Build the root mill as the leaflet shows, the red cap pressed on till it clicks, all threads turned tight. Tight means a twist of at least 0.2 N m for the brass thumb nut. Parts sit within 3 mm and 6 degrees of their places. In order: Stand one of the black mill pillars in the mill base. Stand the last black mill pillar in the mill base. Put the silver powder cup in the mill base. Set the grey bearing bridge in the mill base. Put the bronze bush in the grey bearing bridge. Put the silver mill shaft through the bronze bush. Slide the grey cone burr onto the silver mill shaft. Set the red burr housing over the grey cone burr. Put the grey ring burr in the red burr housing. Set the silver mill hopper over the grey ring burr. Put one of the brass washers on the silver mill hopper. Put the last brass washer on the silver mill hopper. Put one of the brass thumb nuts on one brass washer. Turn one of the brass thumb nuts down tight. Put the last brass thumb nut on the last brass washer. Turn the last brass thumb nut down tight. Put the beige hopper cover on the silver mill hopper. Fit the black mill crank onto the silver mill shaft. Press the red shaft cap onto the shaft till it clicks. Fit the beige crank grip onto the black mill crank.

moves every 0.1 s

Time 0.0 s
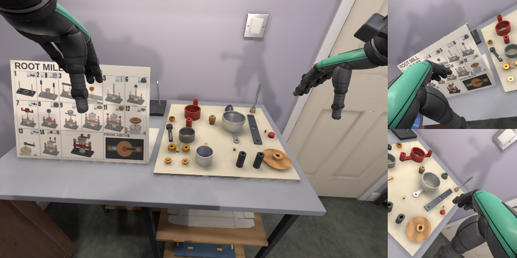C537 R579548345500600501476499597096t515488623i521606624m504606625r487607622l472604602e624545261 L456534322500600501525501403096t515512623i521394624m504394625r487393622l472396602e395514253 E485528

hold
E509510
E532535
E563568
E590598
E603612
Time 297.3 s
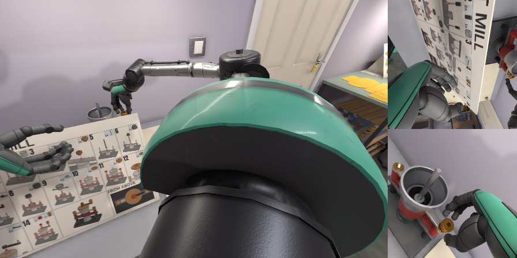C538 R433600402496600501419496559027t508524624i532563625m510568625r490542562l478540556e531539353 L425570325553517583505402517030t515476624i521431626m504431625r488430622l472428609e419549208 E427538

Rt501510499i498493499m503495499
Rt505514498i495491498m500491498
Rt508512498i495493499m499491498
Ri496495499
Rt507511498i496496499m498493498
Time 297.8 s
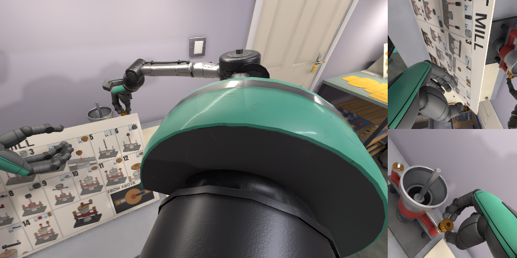C538 R433600402496600501419496559018t510528625i529559626m512563625r490542562l478540556e531539353 L425570326553517583505402517030t515476624i521431626m504431625r488430622l472428609e419549208 E427538

Rt507511497i495496498m497493498
Rt508512497i495496498m496493498
Rt508512497i494496498m495492498
Rt508513497i494495498m496492498
Ri495495498m496492498
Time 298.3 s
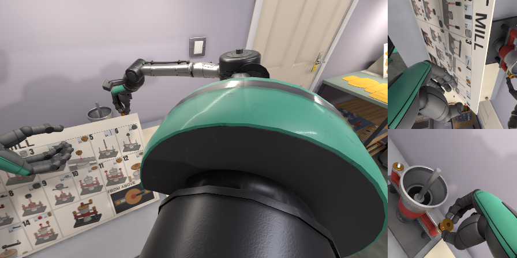C538 R433600402496600501419496559020t517527625i522563626m506560625r490542562l478540556e531539353 L425570326553517583505402517030t515476624i521431626m504431625r488430622l472428609e419549208 E427538

Rt505514496i496494498m498492498
Rt502501500i498501500m498499501
Rt502498500i500503500m497502501
Rt501496500i501505500m495503500
Rt499497500i502503500m498504500
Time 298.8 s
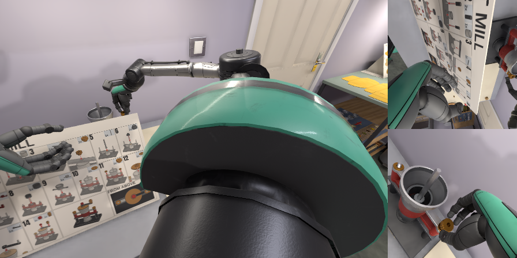C538 R433600402496600501419496559026t520524625i520568626m500561626r490542562l478540556e531539353 L425570326553517583505402517030t515476624i521431626m504431625r488430622l472428609e419549208 E427538

Rt494498500i506500500m503506500
Rt490500500i510496500m508507500
Rt488501500i510494500m510506500
Rt492504499i506494499m508502499
Rt499508499i500494499m504496499
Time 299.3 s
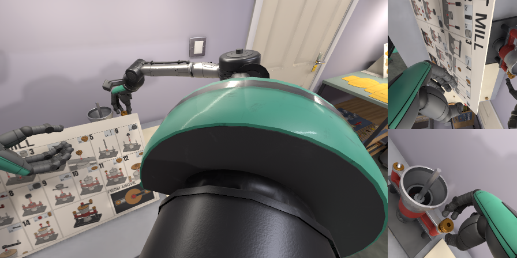C538 R433600402496600501419496559025t507525625i532562625m511568625r490542562l478540556e531539353 L425570326553517583505402517030t515476624i521431626m504431625r488430622l472428609e419549208 E427538

Rt504513498i496492499m501492499
Rt505514498i494492499m499491499
Rt508511498i496494499m498493498
Ri496495498m498493497
Rt508511498i496496498m497493498
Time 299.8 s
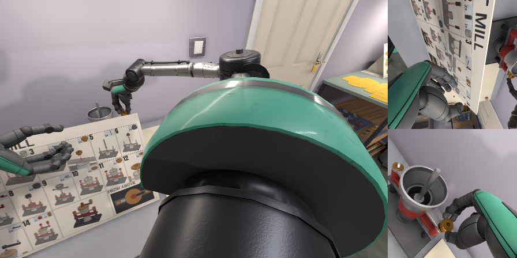C538 R433600402496600501419496559018t510528625i529560626m511563625r490542562l478540556e531539353 L425570325553517583505402517030t515476624i521431626m504431625r488430622l472428609e419549208 E427538

Rt508511497i495496498m496493498
Rt509512497i494496498m496492498
Ri494495498m496492498
Rt508513497i494495498m497492498
Rm497492498
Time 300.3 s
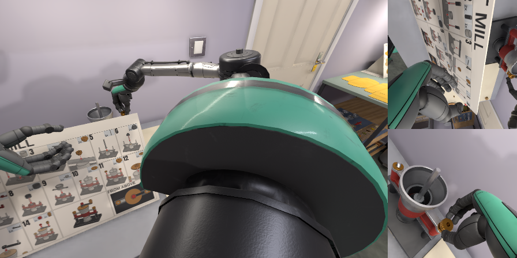C538 R433600402496600501419496559020t517527625i521564626m505559625r490542562l478540556e531539353 L425570325553517583505402517030t515476624i521431626m504431625r488430622l472428609e419549208 E427538

Rt505514496i497494498
Rt502499499i499502500m497501500
Rt502496499i500505499m496504500
Rt501496500i501504500m497504500
Rt497497500i505502500m501505500
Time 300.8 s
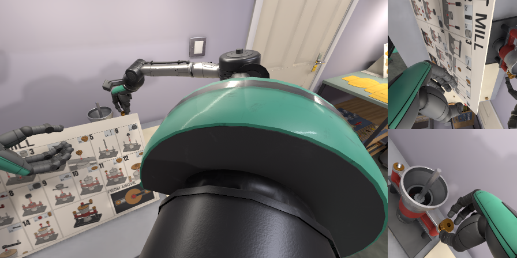C538 R433600402496600501419496559027t520523624i520568626m500562625r490542562l478540556e531539353 L425570326553517583505402517030t515476624i521431626m504431625r488430622l472428609e419549208 E427538

Rt491499500i509498500m506506500
Rt488501500i510495500m510506500
Rt490503500i508494500m509504500
Rt496506500i502494500m505499500
R500500500t502511499i497492499m502494499
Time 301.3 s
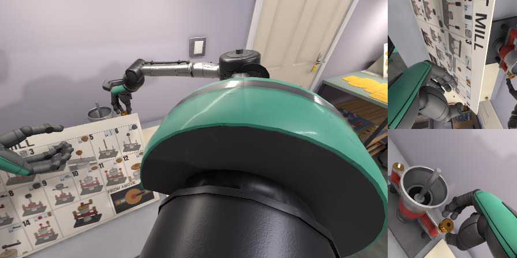C538 R433600402496600501419496559022t507527624i532561626m511567625r490542562l478540556e531539353 L425570326553517583505402517030t515476624i521431626m504431625r488430622l472428609e419549208 E427538

Rt505514498i495491498m499491498
Rt508511498m498492498
Ri496495499m498493498
Ri495495498m498493498
Rt508511497i495496498m497493498
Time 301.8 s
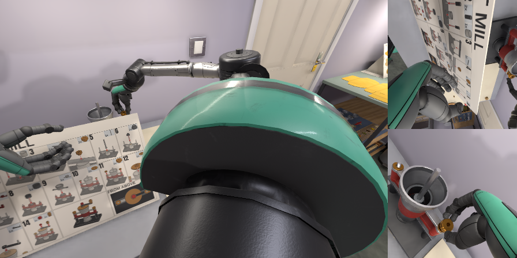C538 R433600402496600501419496559019t511528625i528560626m511563625r490542562l478540556e531539353 L425570325553517583505402517030t515476624i521431626m504431625r488430622l472428609e419549208 E427538

Rt508512497i495496498m496492498
Rt508512497i494495498m496492498
Rt508513496i494495498m496492498
Ri495494498m497492498
Rt505514496i496494498m498492498
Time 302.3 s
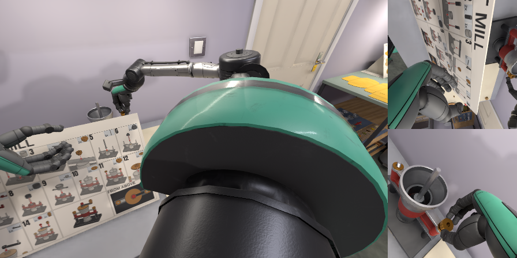C538 R433601402496600501419496559019t519527624i521564626m504558625r490542562l478540556e531539353 L425570325553517583505402517030t515476624i521431626m504431625r488430622l472428609e419549208 E427538

Rt502500500i498501500m498500501
Rt501497500i500504500m496503501
Rt501496500i501505500m496504500
Rt498497500i503503500m499504500
Rt493498500i507499500m504506500
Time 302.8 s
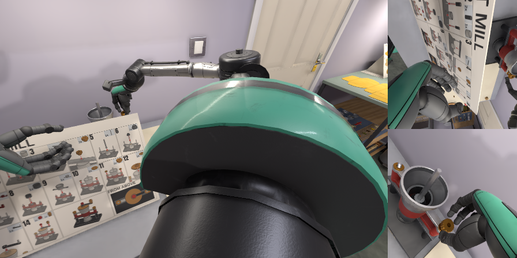C538 R433601402496600501419496559028t519523625i522568626m501562625r490542562l478540556e531539353 L425570326553517583505402517030t515476624i521431626m504431625r488430622l472428609e419549208 E427538

Rt488500500i510496500m509507500
Rt488502500i510494500m510505500
Rt494504500i505494500m507501500
Rt500509499i499493499m503496499
Rt505514498i495491498m500492498
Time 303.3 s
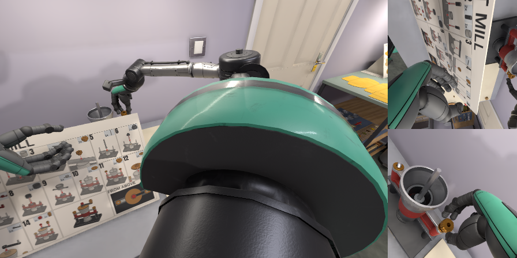C538 R433601402496600501420496559020t508527624i531559625m512565625r490542562l478540556e531539353 L425570326553517583505402517030t515476624i521431626m504431625r488430622l472428609e419549208 E427538

Rt505514497i495492498m499491498
Rt507511498i496495499m498493498
Rt508511498i496496499m498493498
Ri495496498m497493498
Rt508511497i495496498m496493498
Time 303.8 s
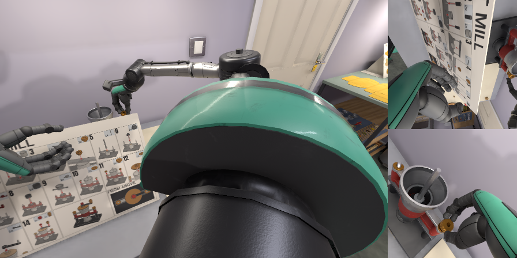C538 R433601402496600501419496559019t511527625i527560626m510563625r490542562l478540556e531539353 L425570326553517583505402517030t515476624i521431626m504431625r488430622l472428609e419549208 E427538

Rt508512497i494496498m495492498
Rt508513496i494496498m496492498
Rt507513496i495495498m497492498
Rt506514496i496494498m498492498
hold
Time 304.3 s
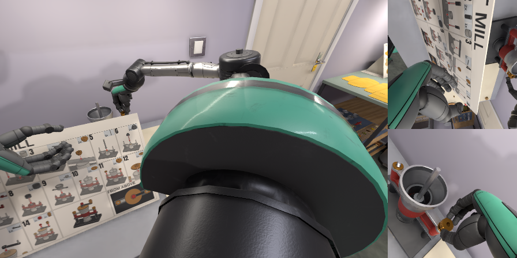C538 R433601402496600501419496559019t520527625i520564626m504558625r490542562l478540556e531539353 L425570325553517583505402517030t515476624i521431626m504431625r488430622l472428609e419549208 E427538

Rt502499500i499503500m497502501
Rt501496500i501505500m495504501
Rt500496500i502504500m497505500
Rt495497500i506501500m502506500
Rt490499500i509497500m507507500
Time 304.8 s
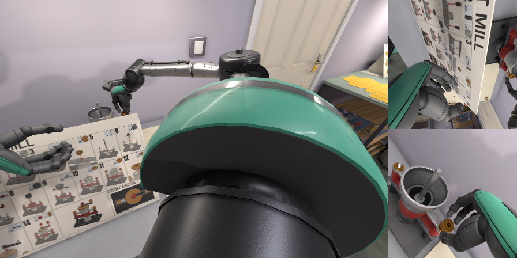C538 R433601402496600501419496559028t517522625i524568626m502564625r490542562l478540556e531539353 L425570326553517583505402517030t515476624i521431626m504431625r488430622l472428609e419549208 E427538

Rt488501500i510495500m510506500
Rt491503500i507494500m508503500
Rt497507499i501494499m505498499
Rt503512499i496492499m501493499
Rt505515497i494492498m499491498
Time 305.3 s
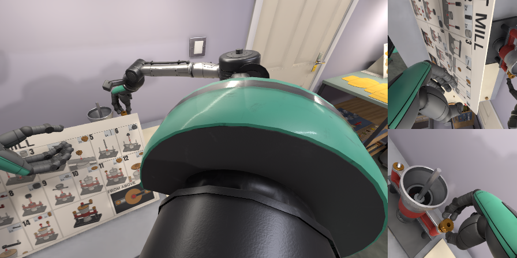C538 R433601402496600501420496559019t508528624i530559626m512564625r490542562l478540556e531539353 L425570326553517583505402517030t515476624i521431626m504431625r488430622l472428609e419549208 E427538

Rt508511498m498492498
Ri496495498
Rt508511498m497493498
Rt508511497i495496498m497493498
Rt508512497i495496498m496492498
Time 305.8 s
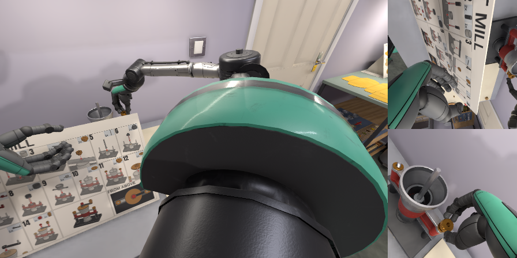C538 R433601402496600501419496559020t512527625i526561626m509562625r490542562l478540556e531539353 L425570325553517583505402517030t515476624i521431626m504431625r488430622l472428609e419549208 E427538

Rt509512497i494495498m496492498
Ri495495498m496492498
Rt507513496i495494498m497492498
Rt505514496m498492498
Rt502500500i498501500m498500501
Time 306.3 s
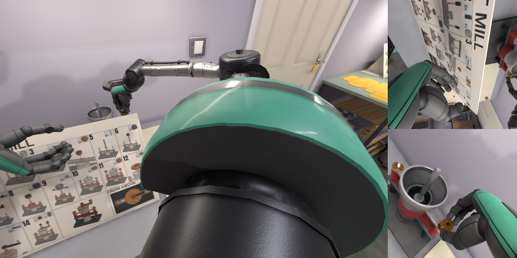C538 R433601402496600501419496559019t520527625i520564626m503557625r490542562l478540556e531539353 L425570325553517583505402517030t515476624i521431626m504431625r488430622l472428609e419549208 E427538

Rt501496500i500504500m496503501
Ri501505500m496504500
Rt497497500i504502500m500505500
Rt492498500i508499500m505506500
Rt488500500i510495500m509507500
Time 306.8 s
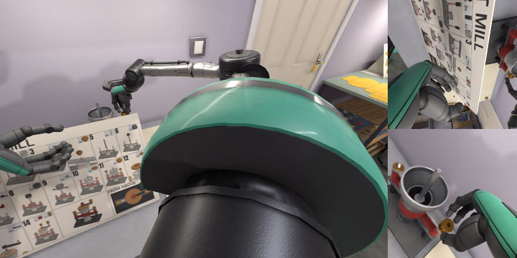C538 R433601402496600501419496559029t515522625i526567626m504565626r490542562l478540556e531539353 L425570326553517583505402517030t515476624i521431626m504431625r488430622l472428609e419549208 E427538

Rt489502500i509494500m509505500
Rt495505499i504494499m506500499
Rt501510499i498493499m503494499
Rt505514498i495491498m500491498
Rt508512498i495493499m499491498
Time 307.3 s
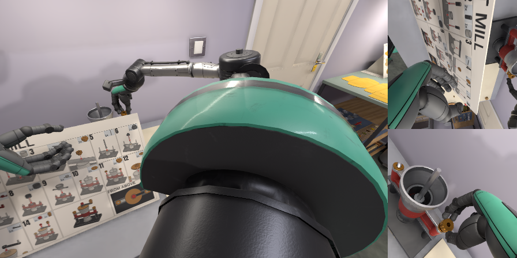C538 R433601402496600501420496559018t508528624i530558625m512564625r490542562l478540556e531539353 L425570326553517583505402517030t515476624i521431626m504431625r488430622l472428609e419549208 E427538

Ri496495499
Rt507511498i496496499m498493498
Rt507511497i495496498m497493498
Rt508512497i495496498m496493498
Rt508512497i494496498m495492498
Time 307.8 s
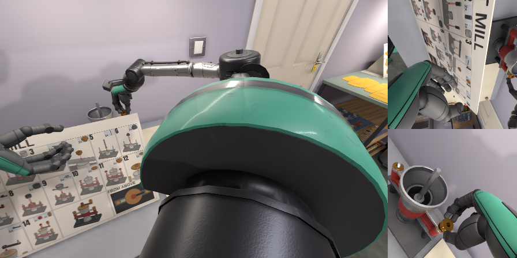C538 R433601402496600501419496559020t513527625i526561626m509562625r490542562l478540556e531539353 L425570326553517583505402517030t515476624i521431626m504431625r488430622l472428609e419549208 E427538

Rt508513497i495495498m496492498
Ri495495498m497492498
Rt506514496i496494498m498492498
Rt503501499i497501499m497499500
Rt502498499i499503499m496502500
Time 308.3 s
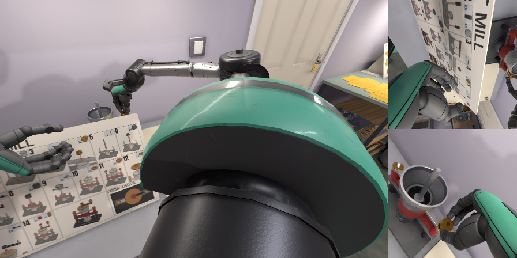C538 R433601402496600501419496559021t520526625i519565625m503558625r490542562l478540556e531539353 L425570325553517583505402517030t515476624i521431626m504431625r488430622l472428609e419549208 E427538

Rt501496500i501505500m496504500
Rt499497500i503503500m498504500
Rt494498500i506500500m503506500
Rt489500500i509496500m508506500
Rt488501500i510495500m510506500
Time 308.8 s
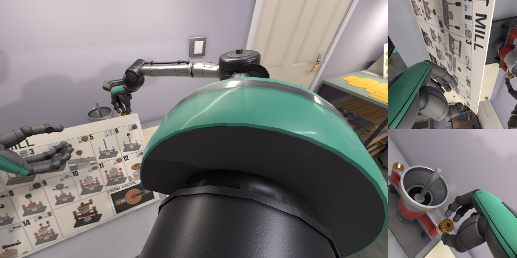C538 R433601402496600501419496559029t512523625i528566625m506567625r490542562l478540556e531539353 L425570326553517583505402517030t515476624i521431626m504431625r488430622l472428609e419549208 E427538

Rt492504500i506495500m508502500
Rt499508499i500494499m504497499
Rt504513498i496492499m501492499
Rt505514498i495491499m499491499
Rt508511498i496494499m498493498
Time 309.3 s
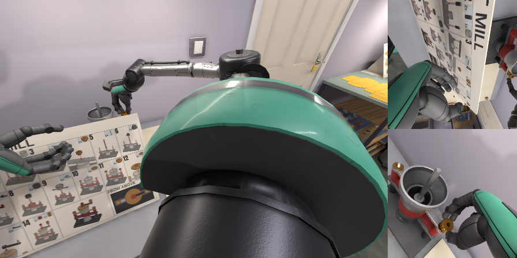C538 R433601402496600501420496559018t508529624i530559626m512563625r490542562l478540556e531539353 L425570326553517583505402517030t515476624i521431626m504431625r488430622l472428609e419549208 E427538

Rm498493498
Rt508511498i495496498m497493498
Rt508511497i495496498m496493498
Rt509512497i494496498m496493498
Rt509513497i495495498m496492498
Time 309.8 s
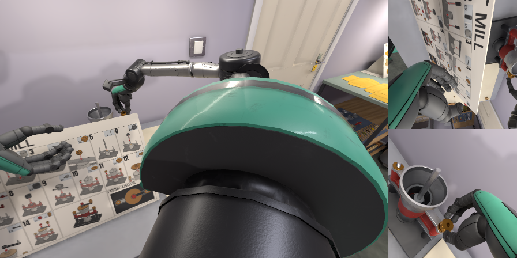C538 R433601402496600501419496559020t514527625i525562626m507561625r490542562l478540556e531539353 L425570325553517583505402517030t515476624i521431626m504431625r488430622l472428609e419549208 E427538

Ri495495498m497492498
Rt507514496i496494498m497492498
Ri496494498
Rt502499500i498502500m497501501
Rt502496500i500505500m496504501
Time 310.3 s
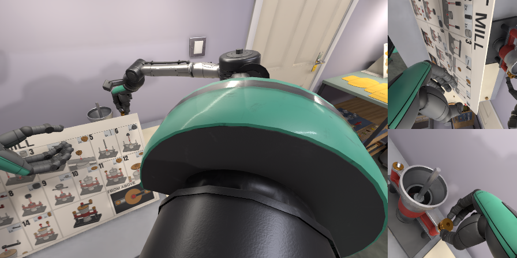C538 R433601402496600501419496559021t520526625i519565626m502558625r490542562l478540556e531539353 L425570325553517583505402517030t515476624i521431626m504431625r488430622l472428609e419549208 E427538

Rt501496500i502504500m497505500
Rt497497500i505502500m501506500
Rt491499500i509498500m506506500
Rt488501500i510495500m510506500
Rt490503500i508494500m509503500
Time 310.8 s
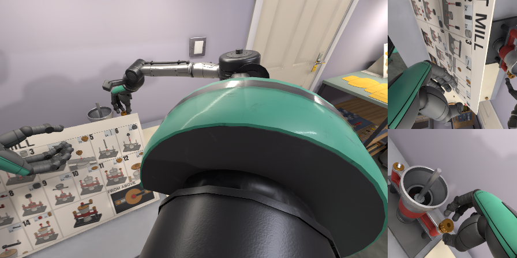C538 R433601402496600501419496559028t510523625i530565626m508568625r490542562l478540556e531539353 L425570325553517583505402517030t515476624i521431626m504431625r488430622l472428609e419549208 E427538

Rt496506499i502494499m505499499
R500500500t502511499i497492499m502494499
Rt505514497i495491498m499491498
Rt507511498i496494499m499492498
Rt507511498i496495499m498493498
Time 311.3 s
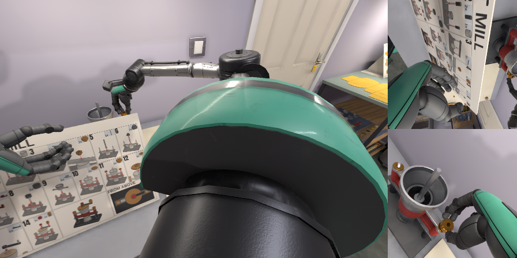C538 R433601402496600501420496559018t509528624i530559626m512563625r490542562l478540556e531539353 L425570326553517583505402517030t515476624i521431626m504431625r488430622l472428609e419549208 E427538

Rt508511498i495496498
Rt508511497i495496498m496493498
Rt508512497i495496498m496493498
Rt508512497i495495498m496492498
Ri495495498m496492498
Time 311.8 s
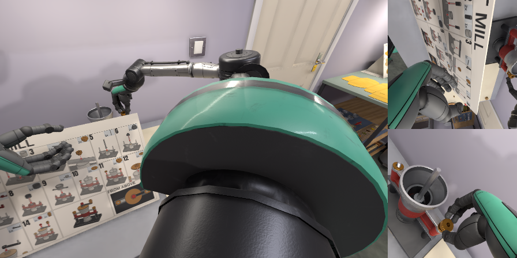C538 R433601402496600501419496559020t516527625i524563626m507560625r490542562l478540556e531539353 L425570325553517583505402517030t515476624i521431626m504431625r488430622l472428609e419549208 E427538

Rt506514496i495495498m497492498
Rt505514496i496494498m498492498
Rt502500500i498501500m498500501
Rt501497500i500504500m496503501
Rt501496500i501505500m496504500
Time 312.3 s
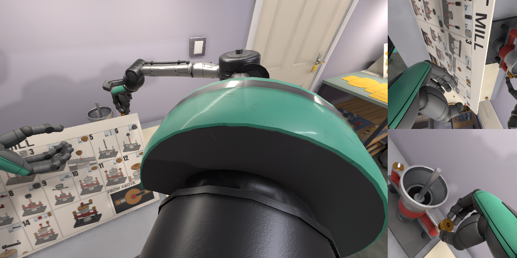C538 R433601402496600501419496559024t520525625i520566626m501560626r490542562l478540556e531539353 L425570326553517583505402517030t515476624i521431626m504431625r488430622l472428609e419549208 E427538

Rt499497500i503503500m499504500
Rt493498500i507499500m504506500
Rt489500500i510496500m509506500
Rt488502500i509494500m510505500
Rt493505499i504494499m507501499
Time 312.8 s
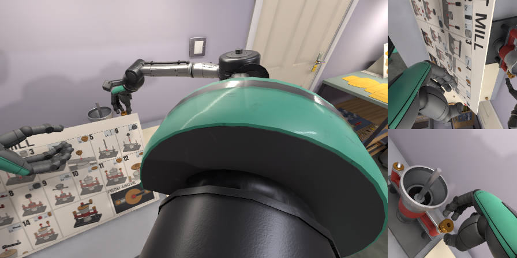C538 R433601402496600501419496559027t508524625i532563626m510568625r490542562l478540556e531539353 L425570326553517583505402517030t515476624i521431626m504431625r488430622l472428609e419549208 E427538

Rt500509499i499493499m503496499
Rt505514498i495492499m500492499
Rt506514498i495492499m499492499
Rt507511498i496495499m498493498
Rt508511498
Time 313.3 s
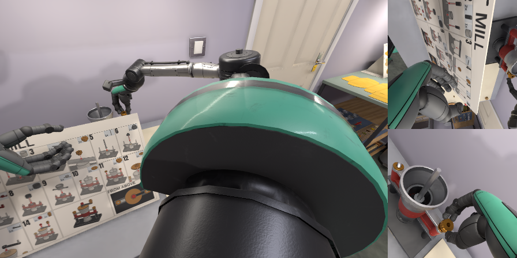C538 R433601402496600501420496559018t509528625i529559626m511563625r490542562l478540556e531539353 L425570326553517583505402517030t515476624i521431626m504431625r488430622l472428609e419549208 E427538

Rt508511497i496496498m497493498
Rt508512497i495496498m496493498
Rt509512497i494496498m496492498
Ri494496498m496492498
Rt508514496i495495498m496492498
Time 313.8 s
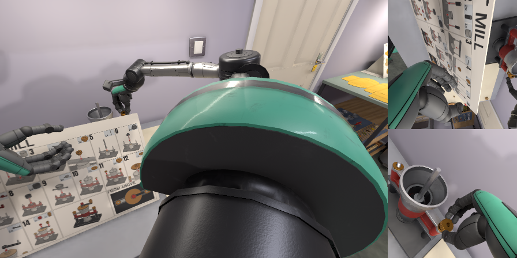C538 R433601402496600501419496559020t516526625i523563626m506560625r490542562l478540556e531539353 L425570325553517583505402517030t515476624i521431626m504431625r488430622l472428609e419549208 E427538

Ri496494498m497492498
Ri497494498
Rt502498500i499503500m497502501
Rt501496500i501505500m496505501
Rt500496500i502504500
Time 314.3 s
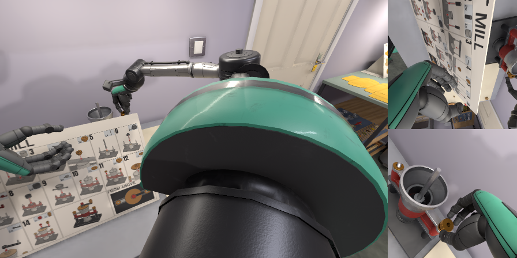C538 R433601402496600501419496559025t520524625i520567626m500560626r490542562l478540556e531539353 L425570326553517583505402517030t515476624i521431626m504431625r488430622l472428609e419549208 E427538

Rt495497500i506501500m502506500
Rt490499500i509497500m507507500
R501500500t488501500i510495500m510506500
Rt491503500i507494500m508503500
Rt497507499i501494499m505498499
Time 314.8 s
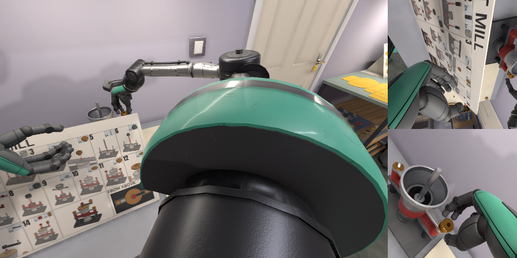C538 R433601402496600501420496559026t507524625i532562626m510568626r490542562l478540556e531539353 L425570326553517583505402517030t515476624i521431626m504431625r488430622l472428609e419549208 E427538

Rt503512498i496492498m502493498
Rt506515497i494491498m499491498
Rt508511498i496494499m498492498
Ri496495499
Rt508511498i496495498m498493498
